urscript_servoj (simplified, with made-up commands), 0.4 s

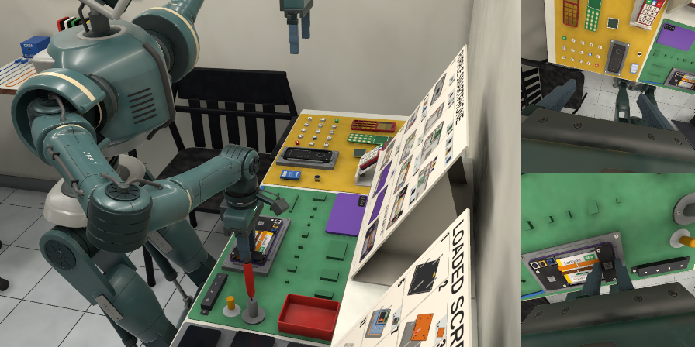R joints 83 44 -101 121 -103 79 -101, 362 -147 38, 0 0 -100, 0 -100 0, 25. L joints -12 122 30 110 125 -92 33, 365 337 320, 0 0 -100, 0 -100 0, 110. Torso joints 367. Base. Camera 698 -992 759, -28 81 -51, 95 29 -7
right: servoj([1.4507, 0.7713, -1.7684, 2.1089, -1.7919, 1.3726, -1.7713])
right: rq_move(198)
left: servoj([-0.2164, 2.1333, 0.5250, 1.9217, 2.1742, -1.6058, 0.5744])
left: rq_move(0)
set_torso([0.367])
set_base([0.000, 0.000, 0.0000])

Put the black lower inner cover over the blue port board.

right: servoj([1.4423, 0.7732, -1.7769, 2.1243, -1.8351, 1.3599, -1.7491])
right: rq_move(204)
